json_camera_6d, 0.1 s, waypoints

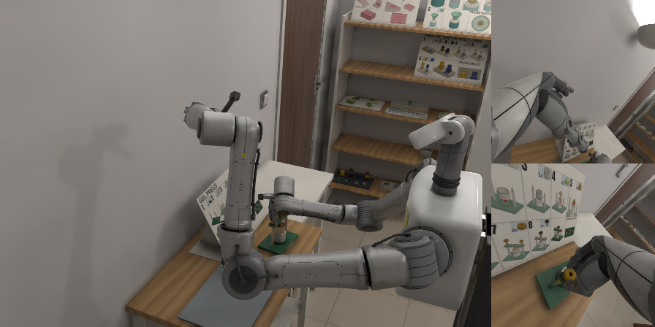R 116 227 2036, -3 90 43, -4 -43 90, 21, tips 15 31 134, 26 69 136, 7 69 135, -11 46 60. L -77 -122 1342, 38 6 92, 85 38 -37, 104, tips 9 10 133, 25 -112 135, 7 -113 135, -11 -113 131. Base. Camera 1252, 3 -90 -44
{"right": {"position": [0.116, 0.227, 2.036], "rotation": [-0.999, -0.011, -0.049, -0.040, -0.432, 0.901], "gripper": 0.021, "thumb": [0.015, 0.031, 0.134], "index": [0.026, 0.069, 0.136], "middle": [0.007, 0.069, 0.135], "ring": [-0.011, 0.046, 0.060]}, "left": {"position": [-0.077, -0.122, 1.342], "rotation": [0.372, -0.923, -0.095, 0.848, 0.379, -0.371], "gripper": 0.104, "thumb": [0.009, 0.010, 0.133], "index": [0.025, -0.112, 0.135], "middle": [0.007, -0.113, 0.135], "ring": [-0.011, -0.113, 0.131]}, "base": [0.000, 0.000, 0.000]}

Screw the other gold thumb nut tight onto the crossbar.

{"right": {"position": [0.117, 0.224, 2.034], "rotation": [-0.806, 0.245, -0.539, -0.592, -0.366, 0.719], "gripper": 0.025, "thumb": [0.015, 0.029, 0.134], "index": [0.026, 0.070, 0.136], "middle": [0.007, 0.070, 0.135], "ring": [-0.011, 0.045, 0.061]}, "left": {"position": [-0.075, -0.123, 1.341], "rotation": [0.373, -0.923, -0.095, 0.847, 0.381, -0.370], "gripper": 0.104, "thumb": [0.009, 0.010, 0.133], "index": [0.025, -0.112, 0.135], "middle": [0.007, -0.113, 0.135], "ring": [-0.011, -0.113, 0.131]}, "base": [0.000, 0.000, 0.001]}
